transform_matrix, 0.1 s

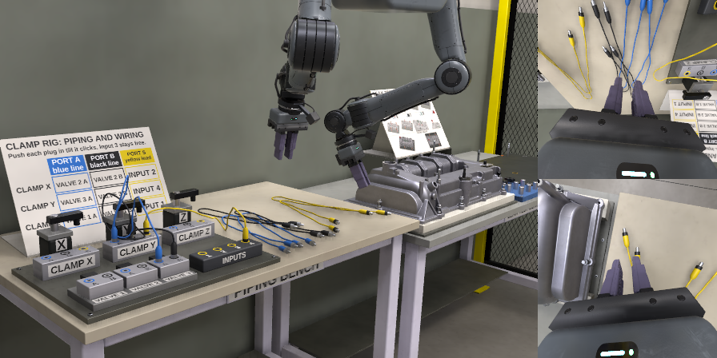R 164 -177 93, -42 -15 -89, -34 94 0, 20. L 184 174 225, 22 -7 -97, 31 95 0, 20. Base. Camera -923 1409 537, 67 -71 -22, -73 -69 2
right matrix: -0.841 -0.338 -0.422 0.164 -0.301 0.941 -0.152 -0.177 0.449 -0.001 -0.894 0.093; gripper: 0.020
left matrix: -0.927 0.307 0.216 0.184 0.299 0.952 -0.069 0.174 -0.227 0.000 -0.974 0.225; gripper: 0.020
base: 0.000 0.000 0.000

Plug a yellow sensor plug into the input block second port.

right matrix: -0.782 -0.346 -0.519 0.162 -0.286 0.938 -0.196 -0.179 0.555 -0.005 -0.832 0.070
left matrix: -0.927 0.307 0.216 0.184 0.299 0.952 -0.070 0.174 -0.227 -0.001 -0.974 0.225
